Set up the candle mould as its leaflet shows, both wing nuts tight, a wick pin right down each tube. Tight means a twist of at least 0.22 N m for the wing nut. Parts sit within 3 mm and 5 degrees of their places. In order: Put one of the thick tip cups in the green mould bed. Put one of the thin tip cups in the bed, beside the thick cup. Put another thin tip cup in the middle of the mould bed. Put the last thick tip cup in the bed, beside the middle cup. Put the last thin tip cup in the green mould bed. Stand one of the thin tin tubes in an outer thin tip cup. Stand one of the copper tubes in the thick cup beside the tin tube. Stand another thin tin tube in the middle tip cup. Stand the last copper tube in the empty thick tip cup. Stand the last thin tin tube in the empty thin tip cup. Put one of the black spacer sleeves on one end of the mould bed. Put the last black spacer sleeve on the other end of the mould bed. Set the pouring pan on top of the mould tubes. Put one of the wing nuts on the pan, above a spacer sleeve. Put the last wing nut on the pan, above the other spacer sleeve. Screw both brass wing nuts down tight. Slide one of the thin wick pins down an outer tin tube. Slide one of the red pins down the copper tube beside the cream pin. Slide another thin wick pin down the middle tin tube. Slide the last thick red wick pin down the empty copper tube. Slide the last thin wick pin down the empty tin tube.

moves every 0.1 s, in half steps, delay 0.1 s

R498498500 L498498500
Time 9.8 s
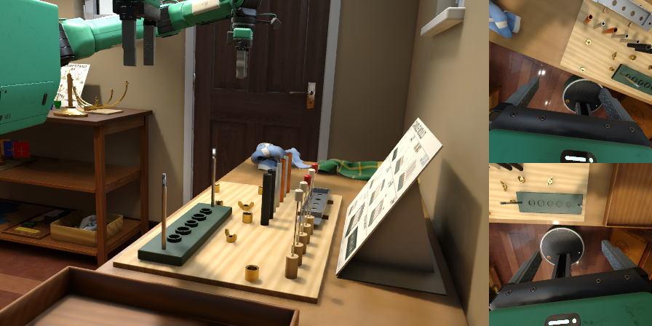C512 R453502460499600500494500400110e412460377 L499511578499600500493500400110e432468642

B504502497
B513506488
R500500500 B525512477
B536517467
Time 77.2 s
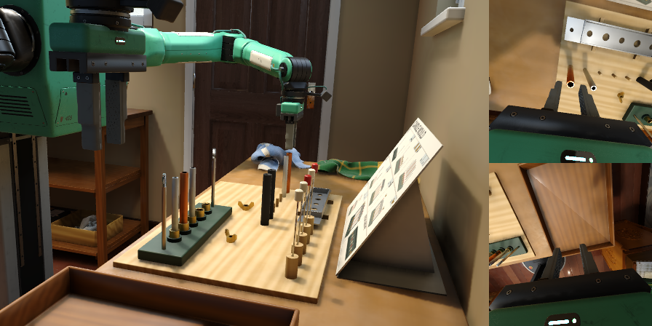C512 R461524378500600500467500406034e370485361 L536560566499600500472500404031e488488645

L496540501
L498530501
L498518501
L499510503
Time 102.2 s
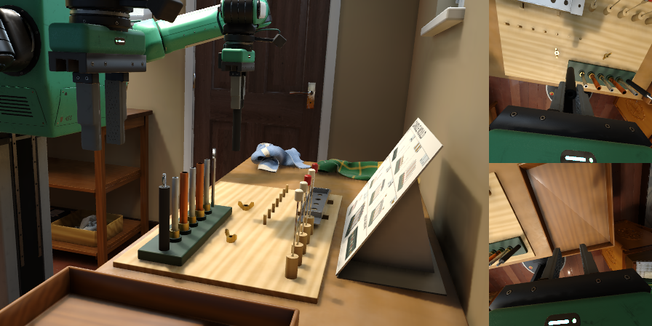C512 R461524378500600500467500406034e370485361 L492523511501600501472501404019e504460603

L442496504
L470506504
L491502503
hold
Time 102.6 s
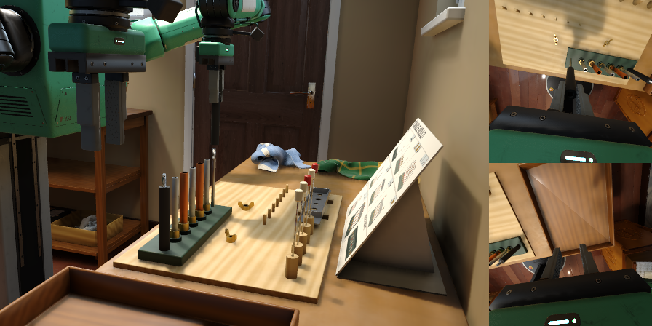C512 R461524378500600500467500406034e370485361 L485523511500600501472501404019e504458602

hold
L497506503
L497512503
L499512503
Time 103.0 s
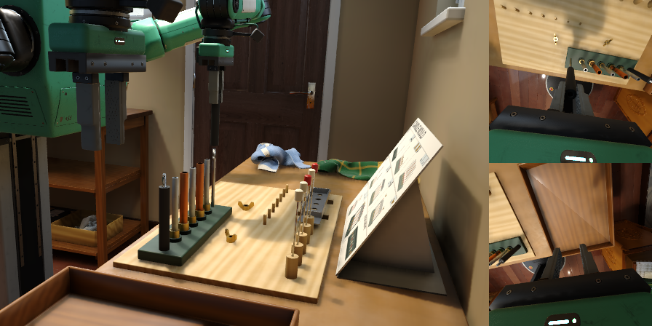C512 R461524378500600500467500406034e370485361 L484524511500600501472501404019e504459601

L499510503498500501500
L499510503
L499510503
hold
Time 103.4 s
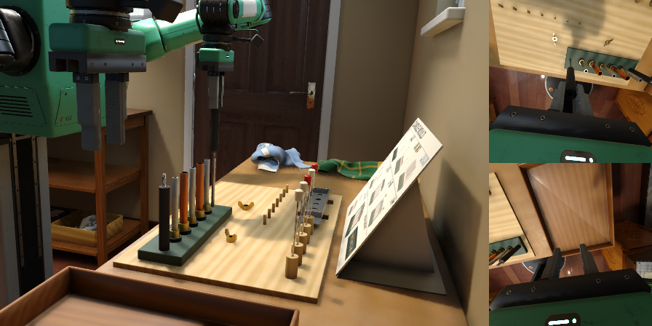C512 R461524378500600500467500406034e370485361 L485527511499600500472500404019e504461602

hold
hold
L497522503
L497548503
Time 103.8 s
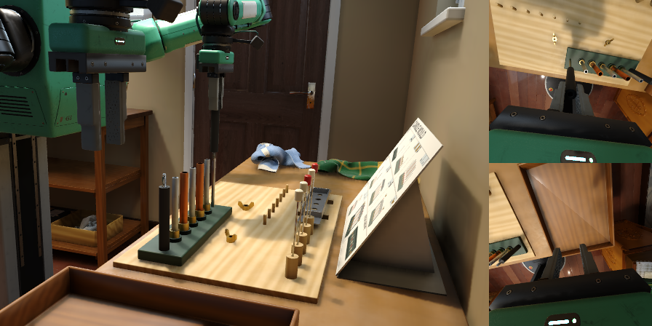C512 R461524378500600500467500406034e370485361 L484529511500600500472500404019e505462601

L499574503e513534489
L499592503e515546484
L499596503e515550484
L497594503e514550486
